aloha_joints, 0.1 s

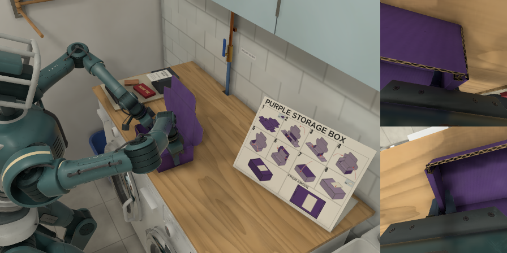R joints 109 27 -118 92 -81 67 -119, 522 -128 31, 15 -1 -99, 1 100 -1, 9. L joints 106 27 -117 103 -112 61 -95, 537 96 22, 50 0 -87, 1 100 0, 9. Torso joints 340. Base. Camera 90 -1045 980, 38 70 -61, 88 -48 0
[1.845, 0.470, -2.051, 1.803, -1.963, 1.067, -1.659, 0.09, 1.900, 0.480, -2.067, 1.600, -1.413, 1.165, -2.085, 0.09, 0.340, 0.000, 0.000, 0.000]

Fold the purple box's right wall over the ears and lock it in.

[1.829, 0.467, -2.069, 1.815, -2.031, 1.055, -1.610, 0.08, 1.965, 0.525, -2.165, 1.851, -1.835, 1.003, -1.716, 0.08, 0.339, 0.000, 0.000, 0.000]
